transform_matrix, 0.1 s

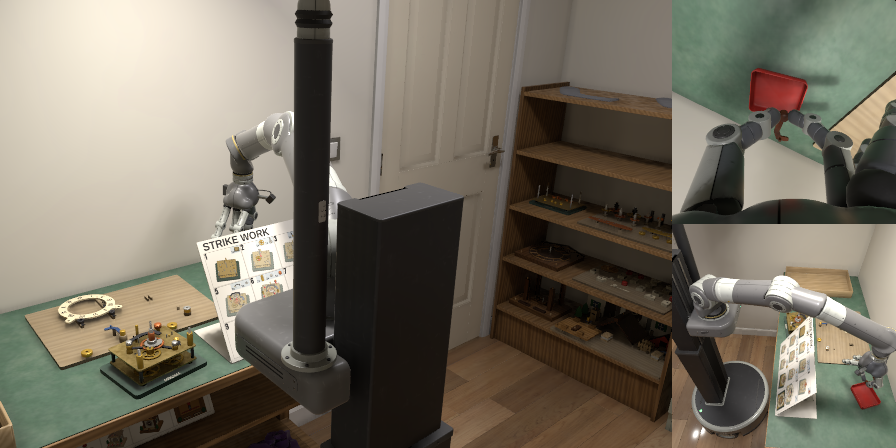R 784 -251 139, 8 -3 -100, -47 88 -7, 9, tips 0 -17 176, 30 126 155, 0 15 178, -30 123 159. Base. Camera -746 699 842, 71 -61 -35, -65 -76 3
matrix: -0.878 -0.472 0.083 0.784 -0.475 0.879 -0.029 -0.251 -0.059 -0.065 -0.996 0.139; gripper: 0.009; thumb: 0.000 -0.017 0.176; index: 0.030 0.126 0.155; middle: 0.000 0.015 0.178; ring: -0.030 0.123 0.159
base: 0.000 0.000 0.000

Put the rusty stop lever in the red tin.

matrix: -0.876 -0.472 0.097 0.794 -0.477 0.878 -0.038 -0.265 -0.068 -0.080 -0.995 0.106; gripper: 0.000; thumb: 0.000 -0.009 0.173; index: 0.030 0.126 0.156; middle: 0.000 0.004 0.174; ring: -0.030 0.124 0.158
